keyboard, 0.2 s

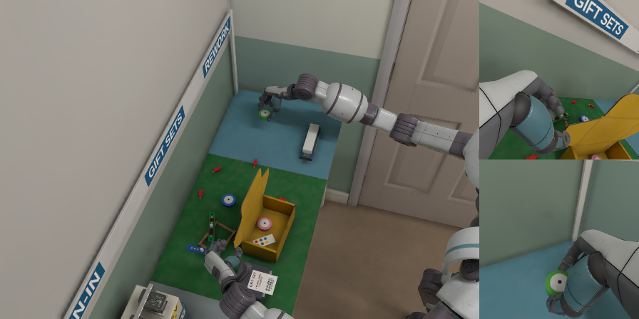R 34 1578 1472, -40 89 -23, -49 0 87, 31, tips 21 23 153, 22 93 155, 9 55 80. L -109 1496 774, 31 55 77, 92 2 -39, 34, tips 22 -31 153, 30 -85 155, 6 -85 154. Camera 1686, -4 79 61, 100 5 0

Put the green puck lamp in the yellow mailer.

R> r6 x15
